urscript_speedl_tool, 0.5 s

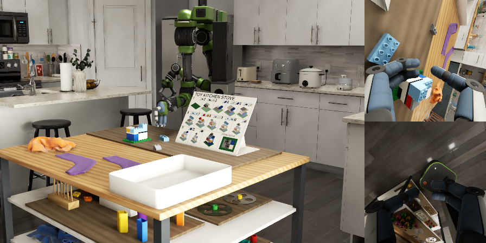R -111 415 3288, 0 100 0, 94 0 35, 21, tips 0 -19 129, 12 18 131, -12 18 131. L -135 430 2350, -23 61 -76, -30 -79 -54, 19, tips 0 19 129, 12 -18 131, -12 -18 131. Base. Camera 1410, 0 18 98, 100 0 0

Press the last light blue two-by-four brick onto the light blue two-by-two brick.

speedl(in_tool([0.000, 0.000, 0.000, 0.00, 0.00, 0.00]), a=5) # right
rq_move(214) # right
set_thumb([0.000, 0.000, 0.000]) # right
set_index([0.000, 0.000, 0.000]) # right
set_middle([0.000, 0.000, 0.000]) # right
speedl(in_tool([0.002, -0.049, 0.011, 0.59, -0.31, 0.59]), a=5) # left
rq_move(216) # left
set_thumb([0.000, 0.000, 0.000]) # left
set_index([0.000, 0.000, 0.000]) # left
set_middle([0.000, 0.000, 0.000]) # left
set_base([0.000, 0.000, 0.000])
